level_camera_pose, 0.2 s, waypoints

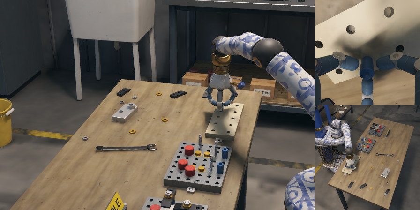R 223 910 1832, 1 100 0, -94 1 -35, 29, tips 0 -22 132, 20 11 132, -19 11 132. Base. Camera 944, -1 44 90, 100 2 0
R556727708501600500406501465029t500500500i500500500m500500500 B500500500

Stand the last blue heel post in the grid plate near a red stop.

R556727708501600500406501465027t500503500i498499500m502499500
